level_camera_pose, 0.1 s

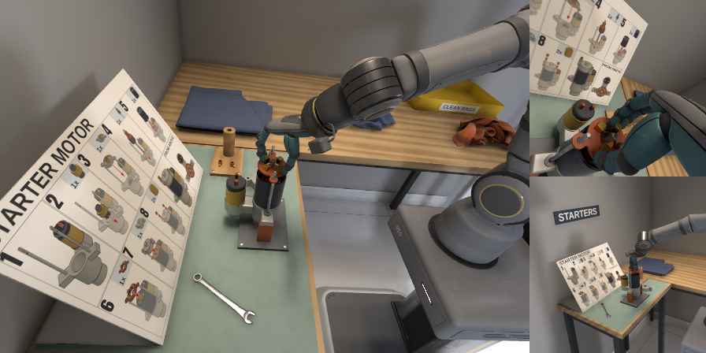R 56 327 396, -6 100 -2, -76 -4 65, 38, tips 13 14 104, 20 61 105, 5 69 105. Base. Camera 516, 8 68 73, 99 -12 0
R514582349494600498424496565038t500500500i500500500m500500500 B500500500

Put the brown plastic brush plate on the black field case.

R514585349494600499424496564023t500512498i499499500m500489498
